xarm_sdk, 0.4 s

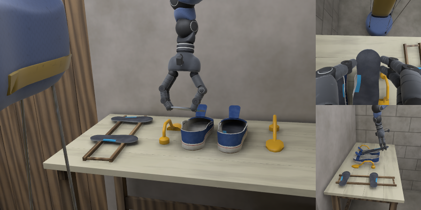R 704 -232 187, -30 3 -95, 4 100 2, 63, tips 0 -43 176, 15 41 178, -15 43 178. Base. Camera -357 -519 517, 90 32 -28, 31 -95 -6
arm.set_servo_cartesian([703.5, -232.4, 186.7, 179.0, -17.8, 178.3])
arm.set_gripper_position(350)
arm.move_thumb(0.0, -43.2, 176.3)
arm.move_index(15.2, 41.0, 177.9)
arm.move_middle(-15.2, 42.8, 177.9)
base.move(0.0, 0.0, 0.0)

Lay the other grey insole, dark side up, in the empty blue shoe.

arm.set_servo_cartesian([708.0, -244.9, 177.5, 179.5, -18.3, 180.5])
arm.set_gripper_position(267)
arm.move_thumb(0.0, -30.8, 173.8)
arm.move_index(15.2, 32.1, 176.4)
arm.move_middle(-15.2, 32.8, 176.1)
